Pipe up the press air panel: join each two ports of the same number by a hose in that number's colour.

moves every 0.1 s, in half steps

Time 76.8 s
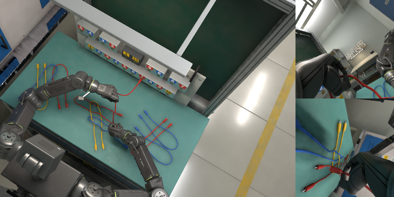C567 R513905369487548587404515478000t515531590i516544592m506537557r492534551l483533546e563868268 L514853381568568472435573521000t515469591i516456593m505462553r491464547l482465543e408879389

Rm500500497r500500498l500500498
Rr500500498
Rm500500498r500501498l500501498 Lt501490494i502510492m500500502r500500501l500500501
Rm500500498r500501498 Lt500501498i500497497m500500504r500502505l501501505
Rm500501498 Lt500509500i499488498m500502507l500501504
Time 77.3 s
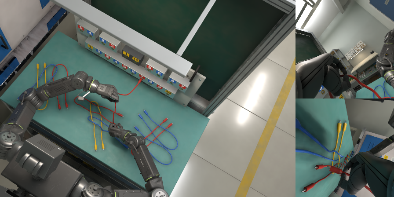C567 R513905369487548587404515478000t515531590i516544592m506537554r492534548l482534543e563868268 L514853381568568472435573521000t515470590i516455591m505463555r491465550l482466545e408879389

Rr500501499l500501499 Lt500511501i498486499m500501507r500501507l501501506
Rr500501499 Lm500500506
Lt500504500i499495501l501501502
Rr500501499 Li500499500l500500501
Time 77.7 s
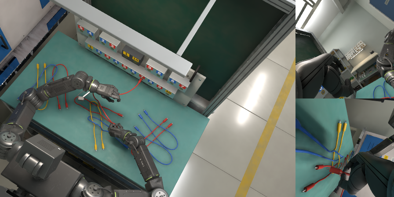C567 R513905369487548587404515478000t515531590i516544592m506538553r492535547l482535543e563868268 L514853381568568472435573521014t515480591i514442592m505463562r491466555l482467550e408879389

hold
hold
L496498499
L489492501
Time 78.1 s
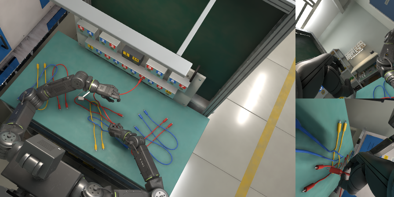C567 R513905369487548587404515478000t515531590i516544592m506538553r492536547l482535543e563868268 L514853381568568472435573521014t515480591i515442591m505463562r491466555l482467550e408879389

R501496498501498498500 L482484503
R517484501508494491500 L472472508
R540466505514488478500 L464466512500498503500
R572442511525482461500 L454462508498492509500
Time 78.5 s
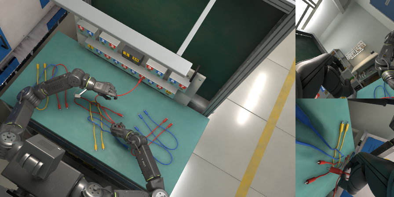C567 R517902370487545589406523474000t515531590i516544592m506538553r492536547l482535542e564866268 L510849383567569473435573521014t515480591i515442591m505463562r491466555l482467550e406877390

R595424515531476448500 L443462502497486516500
R609412516536472442500 L439468495493480523500
R615408516536470439500 L438472490493474530500
R616406517537470437500 L441478487490472533500
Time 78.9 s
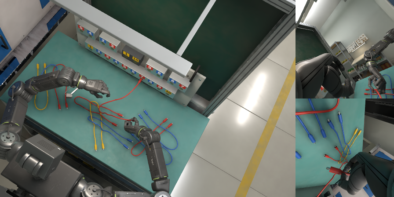C567 R536887372484530594425559469000t515531590i516544592m506538553r492536547l482535542e565860266 L499844383560577478423563510014t515480591i515442591m505463562r491466555l482467550e397870393

R619408517537470437500 L443480486492470535500
R618406518538470436500 L443484486492470535500
R618406518538470436500 L445482485492470535500
R617410523537472437500 L445484485492470535500
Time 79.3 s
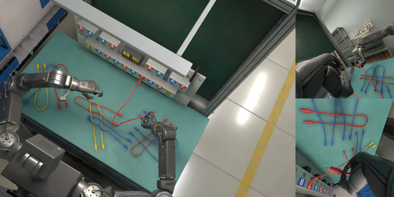C567 R556871376475516596459587474000t515531590i516544592m506538553r492536547l482535542e566855267 L490841381547587484412546492014t515480591i515442591m505463562r491466555l482467550e390860396

R613416527536472442500 L445482485492470535500e474428509
R606432542532474446500 L446484486492470535500e471418507
R596450557530478452500 L446482486491472532500e466414503
R578476571522484461500 L451486490493474530500
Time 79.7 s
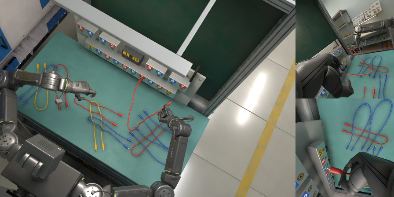C567 R574859383464508593491599488000t515531590i516544592m506538553r492536547l482535542e567852275 L480839379531594486407527474014t515480591i515442591m505463562r491466555l482467550e385847397

R562494578517488470500 L457488490494478526500
R546504576514492478500 L467490493496484520500e481442495
R534506565511494483500 L477492493496488515500e481452495
R521506541 L485494496e487464494
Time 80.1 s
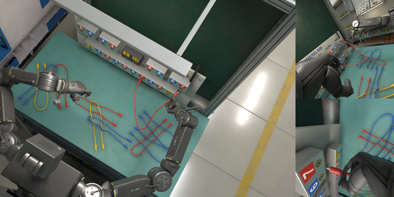C567 R582860395459505591504600496000t515531590i516544592m506538553r492536547l482535542e564852290 L475838378521597486408515464014t515480591i515442591m505463562r491466555l482467550e382837396

hold
R500502506
R499500502501502498500 L498498499
hold
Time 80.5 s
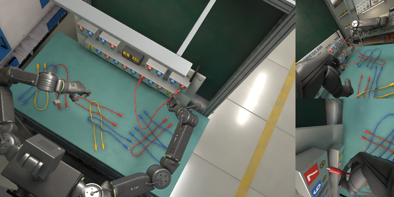C567 R583860397459505591506600497000t515531590i516544592m506538553r492536547l482535542e563851293 L474837377521597486408514463014t515480591i515442591m505463562r491466555l482467550e381835396

hold
R497498497
hold
hold
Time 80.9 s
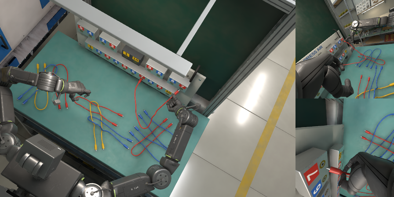C567 R583860397460505591506600497000t515531590i516544592m506538553r492536547l482535542e563852293 L474837377521597486408514463014t515480591i515442591m505463562r491466555l482467550e381835396

hold
hold
hold
R502502501
R506506502
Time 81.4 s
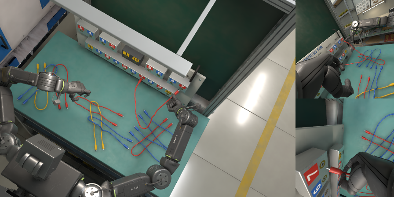C567 R583860397460505591506600497000t515531590i516544592m506538553r492536547l482535542e563852293 L474837377521597486408514463014t515480591i515442591m505463562r491466555l482467550e381836396

R508504506
R508502506
R505498507
R505496507
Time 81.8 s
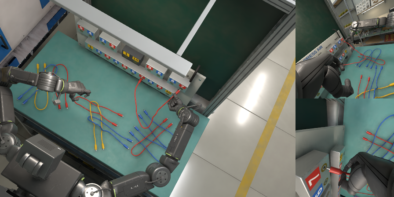C567 R585861398459505591506600497000t515531590i516544592m506538553r492536547l482535542e562851295 L474837377521597486408514463014t515480591i515442591m505463562r491466555l482467550e381836396

R503496505
R503496505
R504494501
R505490497t503520487i505481485
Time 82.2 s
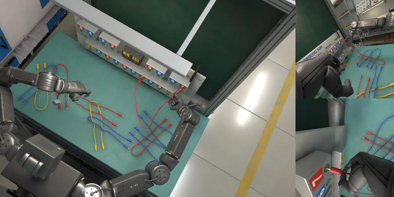C567 R586861399459505591506600497000t515531590i516544592m506538553r492536547l482535542e562850297 L474837377521597486408514463014t515480591i515442591m505463562r491466555l482467550e381835396

R508486491t502517490i504483488
R508484491t502519488i504482486
R511484491t503521486i505480484
R511486493i505479483
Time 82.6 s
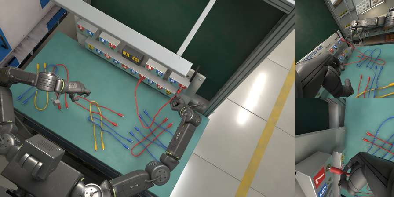C567 R587859398460505591506600497000t515531590i516544592m506538553r492536547l482535542e562849297 L474837377521597486408514463014t515480591i515442591m505463562r491466555l482467550e381836396

R510490503
R508494512
R509498521t503521486
R509500523
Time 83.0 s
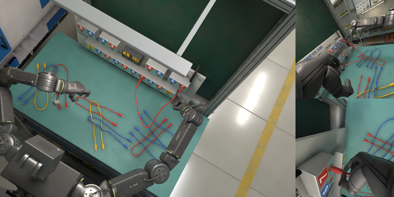C567 R589857398460505591506600497000t515531590i516544591m506538553r492536547l482535542e561848299 L474837377521597486408514463014t515480591i515442591m505463562r491466555l482467550e381836396

R506502521
R503504518
R506506515
R508502512
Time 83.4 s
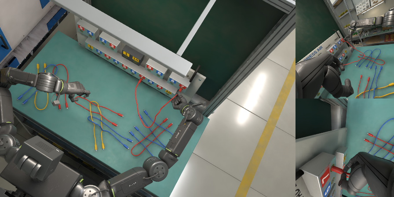C567 R589858400460505591506600497000t515531589i516544591m506538553r492536547l482535542e560847302 L474837377521597486408514463014t515480591i515442591m505463562r491466555l482467550e381836396

R505496507
R502494507
R499496502500500500500i505479484
R497498495
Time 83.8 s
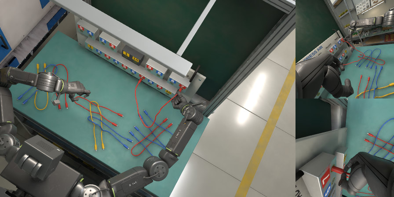C567 R589858400460505591506600497000t515531589i516544591m506538553r492536547l482535542e560847301 L474837377521597486408514463014t515480591i515442591m505463562r491466555l482467550e381836396

R498498493
R497498495
hold
hold
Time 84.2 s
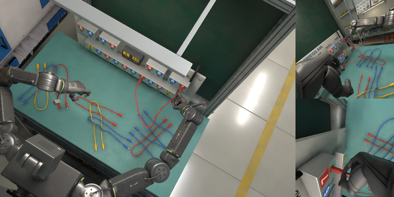C567 R589858399460505591506600497000t515531590i516544591m506538553r492536547l482535542e561848299 L474837378521597486408514463014t515480591i515442591m505463562r491466555l482467550e381836396

hold
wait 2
Rt503520487i505481485 L498508499
Rt501511493i502491492m500499503r500499501l500500501 L497518500500502503500e491500498
Rt500497500i500506499m500500505r500498506l500499504 L499534502e480500496
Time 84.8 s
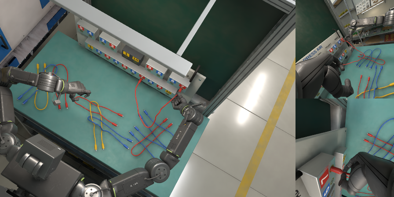C567 R589858399460505591506600497000t515531590i516544591m506538553r492536547l482535543e561848299 L474838377520597486408514464014t515480591i515442591m505463562r491466555l482467550e381836396

Rt499490501i498513500m500498507r500499505l500499505 L497544503500504503500e475494492
Rt500488502i498514501m500499507r500499504l500499504 L499556504499504502500e475502492
R500500494t500490501r500500503 L498566506499504502500e477516493
R505498478t500497500i499504500r500500503l500500501 L499574507497504503500e484530497
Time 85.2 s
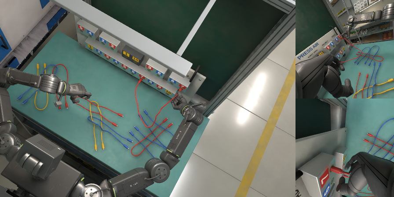C567 R589858399460505591506600497014t514521591i514558592m506536561r492534553l482533547e561848299 L474848378518597485407512466014t515480591i515442591m505463562r491466555l482467550e376836395

R510496457i499500500m499501502r499500504l500500501e515498460 L499578507499504504500e488534495
R505490423i500499500r499500504l501499502e528500417 L499580507499506504500
R491486393r500500501e534502382 L500580506500506503500
R473484370e528506351 L500580506500506503500e495546496
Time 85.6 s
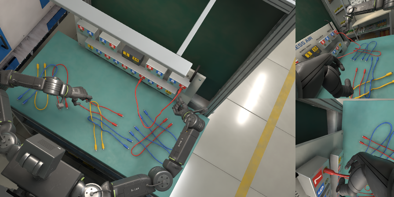C567 R590857388460505592506600497015t514521590i514558592m505537563r491534557l482533549e565848287 L474861380516597483406510468014t515480591i515442591m505463562r491466555l482467550e374842394

R458482357m500500499 L500580506500504503500e500548497
R444482356495500506500 L499580507499504504500
R430484363490502515500 L498580509499504504500
R408490383479506532500 L498580509499506504500
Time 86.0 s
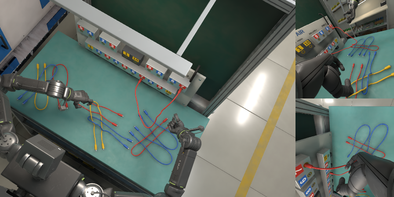C567 R582854365462506592503600495014t514521590i514558592m505537562r492534556l482532550e567847259 L475875381513598482405507471014t515480591i515442591m505463562r491466555l482467550e373850394

R388498406469510547500 L498580509500506503500
R377506438458512559500 L499580507500506503500
R376510461456514565500 L498580509500504503500
R377512478453514568500 L499578507499504504500
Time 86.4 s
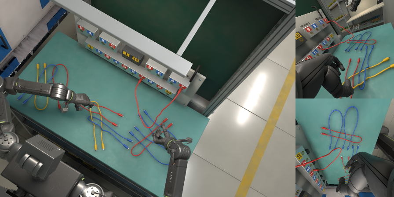C567 R563855352466514593472593476014t514521590i514558592m505537562r492534556l482532550e564844247 L475889383510598482403505474014t515480591i515442591m505463562r491466555l482467550e373856393

R378514486453516568500 L499578507499506504500
R380512488453516568500 L500574506
R378514489453516568500 L499572504500506503500e505522497
R380512488452516569500 L499570502500506503500
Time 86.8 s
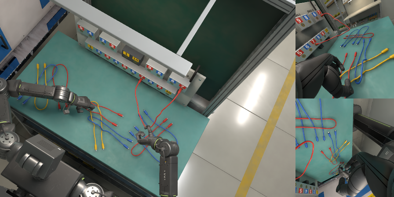C567 R543858350468526591436565459014t514521590i514558592m505537562r492534556l482532550e564845248 L475903384508598481403503478014t515480591i515442591m505463562r491466555l482467550e374861392

R381512489453516568500 L497568500499506504500
R383512490453518568500 L500560500
R388514490456516565500 L500550500500504503500
R406510491464514556500 L498538499
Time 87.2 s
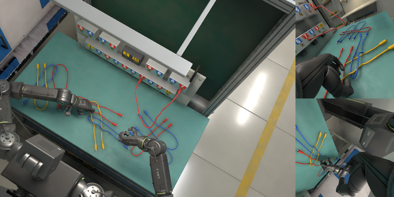C567 R523861348465537586414523455014t514521590i514558592m505537562r492534556l482532550e565847249 L475914384505598480402501481014t515480591i515442591m505463562r491466555l482467550e375865391

R428508492472510542500 L498528499
R457504495484506526500 L498516499500502500500
R479502498
hold
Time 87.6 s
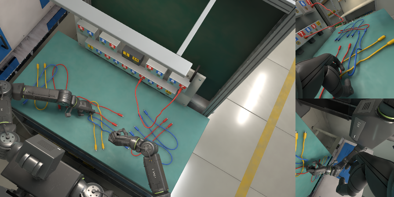C567 R514862347462540583409500458014t514521590i514558592m505537562r492534556l482532550e565848250 L475918384504598480402500482014t515480591i515442591m505463562r491466555l482467550e376866391

hold
hold
L505508494500490500500
L513520490500480500500
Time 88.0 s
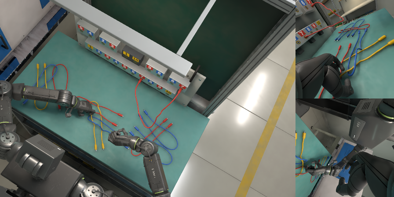C567 R514862347462540583409500458014t514521590i514558592m505537562r492534556l482532550e565848250 L475918384504598480402500479014t515480591i515442591m505463562r491466555l482467550e376866391

L520534486500472500500
L520540486500474500500
L512538489500480500500
L505532494
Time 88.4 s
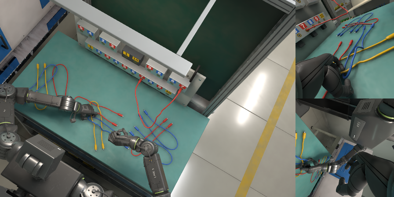C567 R514862347462540583409500458014t514521590i514558592m505537562r492534556l482532550e565848250 L479925382507598480406500466014t515480591i515442591m505463562r491466555l482467550e379872390

L500522497
hold
Li499500502
hold
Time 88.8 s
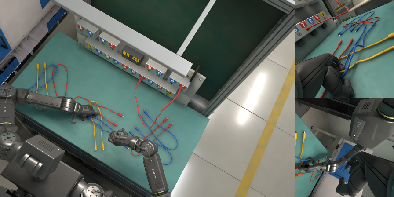C567 R514862347462540583409500458014t514521590i514558592m505537562r492534556l482532550e565848250 L479926382508598481406501465014t515480591i515443589m505463562r491466555l482467550e379873389

Li499499503
Li499499504
Lt500497500i500501503
Lt500495500i500503502
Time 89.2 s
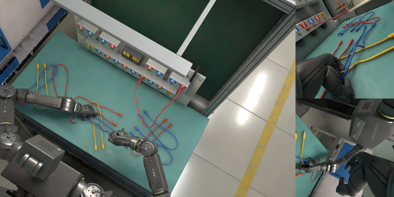C567 R514862347462540583409500458014t514521590i514558592m505537562r492534556l482532550e565848250 L479926382508598481406501465012t515478591i515443590m505463562r491466555l482467550e379873389

Li500499502
Lt500496500
hold
Li499498502
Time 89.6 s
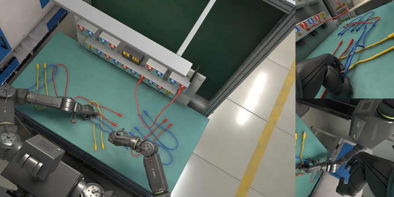C567 R514862347462540583409500458014t514521590i514558592m505537562r492534556l482532550e565848250 L479926382508598481406501465008t515474591i515443590m505463562r491466555l482467550e379873389

Lt500498500
hold
Lt500498500
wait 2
Lt500499500
hold
Lt500502499i500500501
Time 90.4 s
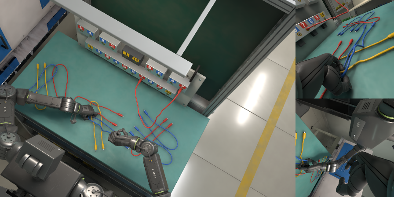C567 R514862347462540583409500458014t514521590i514558592m505537562r492534556l482532550e565848250 L479926382508598481406501465005t515471591i515443590m505463562r491466555l482467550e379874389

Lt500497497i500505500m500500498r500500498l500500498
Lt500498500i500503502m500501500r500501500l500501500
Lt500499501i499498503
Lt500500501m500500501r500500501
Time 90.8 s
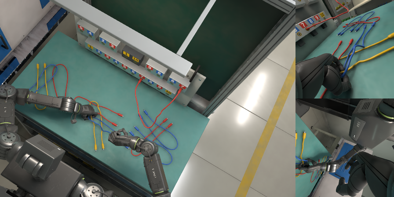C567 R514862347462540583409500458014t514521590i514558592m505537562r492534556l482532550e565848250 L479926382508598481406501465003t515470590i515444589m505464562r491467555l482468550e379874389

Lt500499500i499496502l501500500
hold
Lt500498500
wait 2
Lt500499500
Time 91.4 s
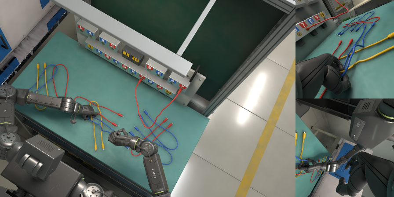C567 R514862347462540583409500458014t514521590i514558592m505537562r492534556l482532550e565848250 L479926382508598481406501465002t515468590i515443589m505463562r491466555l482468550e379874389

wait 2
Lt500502499i500499502
Lt500496497i500505500m500500498r500500499l500499499
Lt501490494i501510498m500500497r500500497l500500498
Lt502488493i502512497
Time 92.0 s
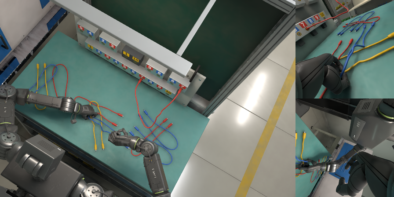C567 R514862347462540583409500458014t514521590i514558592m505537562r492534556l482532550e565848250 L479926382508598481406501465000t515463587i515447588m505463560r491466553l482467549e379874389

Lm500500497l501500498
Lt501492496i501509498m500500497r500500498l501499498
Lr500500498
Lm500500497r500500498l500500498
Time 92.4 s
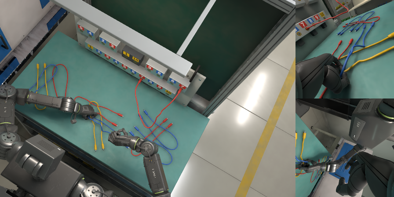C567 R514862347462540583409500458014t514521590i514558592m505537562r492534556l482532550e565848250 L479926382508598481406500465000t515462587i515447588m505463557r492466551l483467546e379874389

Lt501491495i502510497r500500498l500500498
Li502511497m500500498r500500498
Lm500500498r500499498l500500498
Lr500499498l500499498
L495502496t501490494m500499498
L495486496r500499499
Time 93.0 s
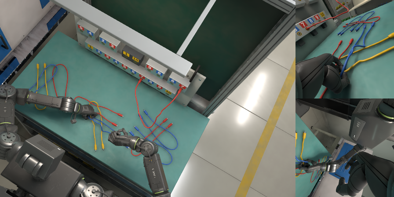C567 R514862347462540583409500458014t514521590i514558592m505537562r492534556l482532550e565848250 L479926382508598481406500465000t516462588i516448589m505463553r492465548l482466543e379873389

L494462498501502498500r500499499l500499499
L490432502501506493500t501489493i501512495
L483406504504510485500r500499499e465450507
L477384509505516478500
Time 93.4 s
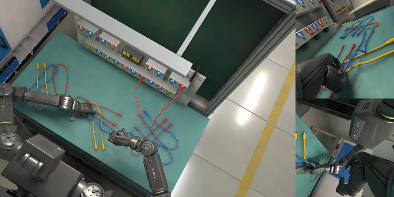C567 R514862347461540583409500458014t514521590i514558592m505537562r492534556l482532550e565848250 L478917382510598481406504467000t515463589i515448590m505462553r492464547l482465542e376869390

L474370509505520473500t502488492
L481362507505522470500
L492360501506522468500
L505362494507524467500
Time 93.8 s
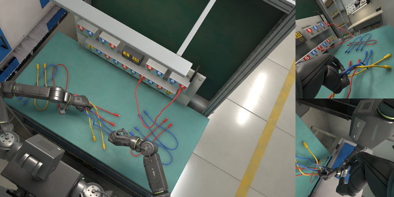C567 R514862347462540583409500458014t514521590i514558592m505537562r492534556l482532550e565848250 L475894384525595483404521479000t515463589i515448590m505462553r492464547l482465542e367859389

L517364486507524467500
L530366480506524465500
L541370477504522467500e527472518
L545372475504522467500e536480520
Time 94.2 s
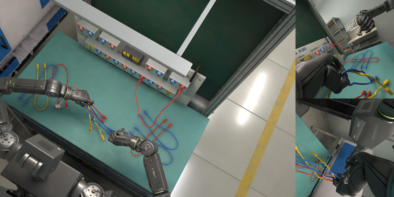C567 R514862347462540583409500458014t514521590i514558592m505537562r492534556l482532550e565848250 L480871381540590482409540494000t515463589i515448590m505462553r492464547l482465542e368854391

L549374473506522468500e546480523
L547374472506522468500
L547374472506522468500
L547374472506522468500
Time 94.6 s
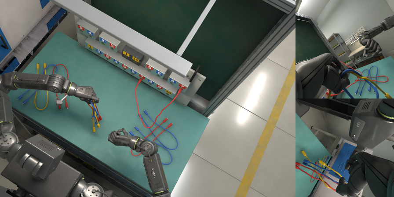C567 R514862347462540583409500458014t514521590i514558592m505537562r492534556l482532550e565848250 L489849377553582479417556507000t515463589i515448590m505462553r492464547l482465542e376850395

L546378473506520468500
L542388475505518470500
L536404478505516473500e561490512
L527424483504512480500e550492508
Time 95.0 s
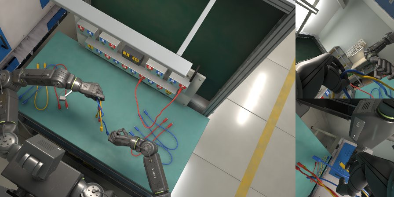C567 R514862347462540583409500458014t514521590i514558592m505537562r492534556l482532550e565848250 L497829372564572474430569518000t515463589i515448590m505462553r492464547l482465542e388848398

L519446487503510484500e537492505
L509470492
L503486497
hold
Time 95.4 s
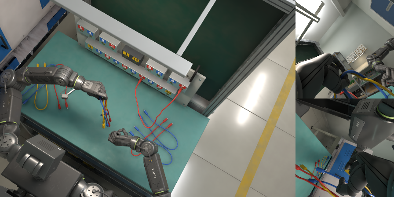C567 R514862347462540583409500458014t514521590i514558592m505537562r492534556l482532550e565849250 L500822371568568472435573522000t515463589i515448590m505462553r492464547l482465542e393847398

hold
hold
hold
hold
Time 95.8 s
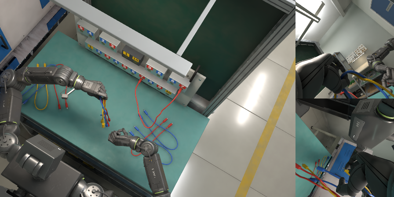C567 R514862347462540583409500458014t514521590i514558592m505537562r492534556l482532550e565849250 L500822371568568472435573521000t515463589i515448590m505462553r492464547l482465542e393847398

hold
hold
hold
hold
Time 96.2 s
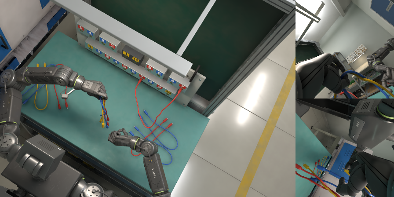C567 R514862347462540583409500458014t514521590i514558592m505537562r492534556l482532550e565849250 L500822371568568472435573521000t515463589i515448590m505462553r492464547l482465542e393847398

hold
hold
hold
hold
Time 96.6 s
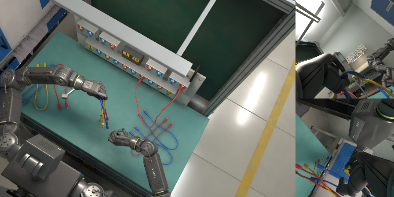C567 R514862347462540583409500458014t514521590i514558592m505537562r492534556l482532550e565849250 L500822371568568472435573521000t515463589i515448590m505462553r492464547l482465542e393847398

Li502512494
hold
hold
hold
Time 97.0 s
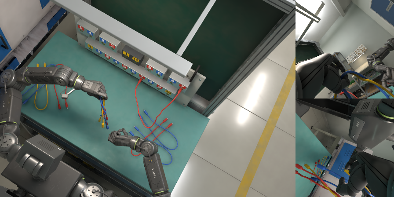C567 R514862347462540583409500458014t514521590i514558592m505537562r492534556l482532550e565849250 L500822371568568472435573521000t515463589i515449590m505462553r492464547l482465542e393847398

hold
hold
hold
hold
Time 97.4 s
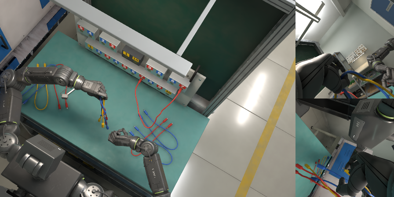C567 R514862347462540583409500458014t514521590i514558592m505537562r492534556l482532550e565849250 L500822371568568472435573521000t515463589i515449590m505462553r492464547l482465542e393847398

hold
L493524496500498506500
L491550495499496510500
L487578494500496516500
